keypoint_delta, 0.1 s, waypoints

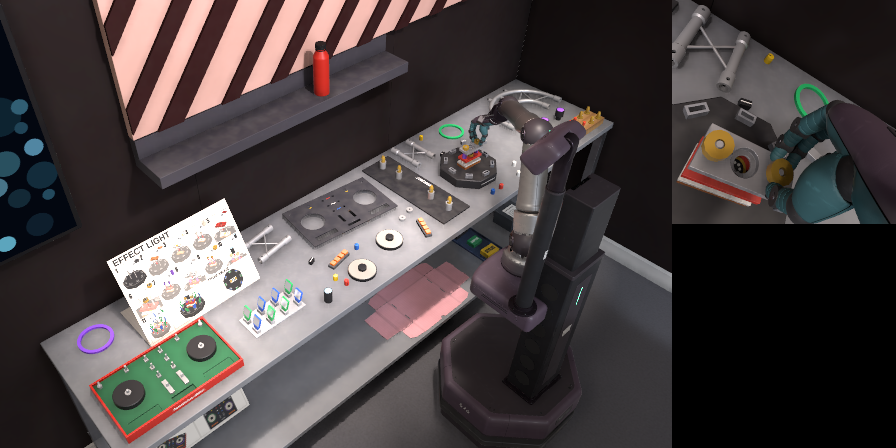R 548 1448 2105, 1 100 -2, -50 2 87, 17, tips 14 31 124, 23 63 125, 6 63 124, -9 41 57, -21 40 52. Base. Camera 1588, -1 67 75, 100 1 0

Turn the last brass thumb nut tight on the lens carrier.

R501500500476500511520499492t504520493i499492497m501492497r500500500l500500500 B500500500
